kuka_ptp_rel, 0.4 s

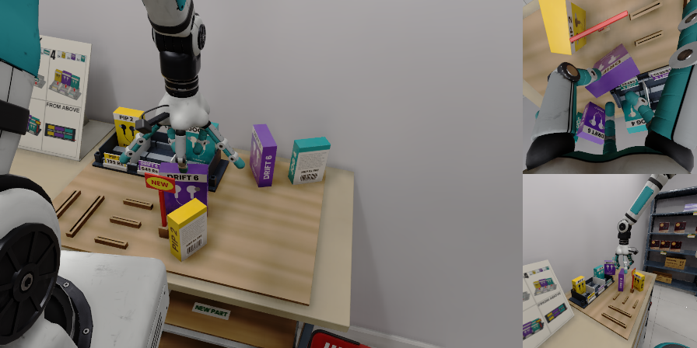R joints 5 32 111 0 36 -10, 553 -46 167, 0 0 -100, 100 8 0, 53, tips 0 -34 147, 112 -37 129, 20 28 146, -20 28 146, -113 -37 129. Torso joints 837. Base. Camera -67 -183 637, 78 -3 -63, 3 -100 9

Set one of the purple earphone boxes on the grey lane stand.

PTP_REL {A1 -0.06, A2 0.31, A3 0.05, A4 0.00, A5 -0.36, A6 0.07}
